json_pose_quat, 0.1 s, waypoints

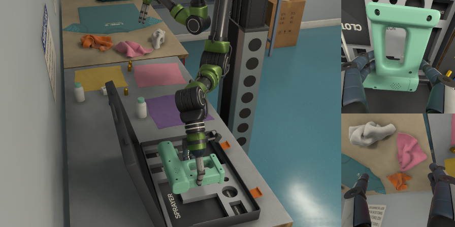R 278 -548 244, 18 -29 -94, 36 91 -21, 126, tips 0 -75 146, 12 74 147, -12 74 147. L 315 678 121, 1 -1 -100, -4 100 -1, 86, tips 0 51 145, 12 -52 146, -12 -52 146. Base. Camera 563 1454 884, -18 -81 -56, -98 22 0
{"right": {"position": [0.278, -0.548, 0.244], "rotation": [0.115, 0.169, 0.971, -0.128], "gripper": 0.126, "thumb": [0.000, -0.075, 0.146], "index": [0.012, 0.074, 0.147], "middle": [-0.012, 0.074, 0.147]}, "left": {"position": [0.315, 0.678, 0.121], "rotation": [0.005, -0.022, 1.000, -0.004], "gripper": 0.086, "thumb": [0.000, 0.051, 0.145], "index": [0.012, -0.052, 0.146], "middle": [-0.012, -0.052, 0.146]}, "base": [0.000, 0.000, 0.000]}

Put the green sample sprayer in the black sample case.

{"right": {"rotation": [0.116, 0.172, 0.970, -0.127]}, "left": {"position": [0.324, 0.724, 0.113], "rotation": [0.005, -0.026, 1.000, -0.002], "gripper": 0.071, "thumb": [0.000, 0.013, 0.138], "index": [0.012, -0.018, 0.142], "middle": [-0.012, -0.018, 0.142]}}
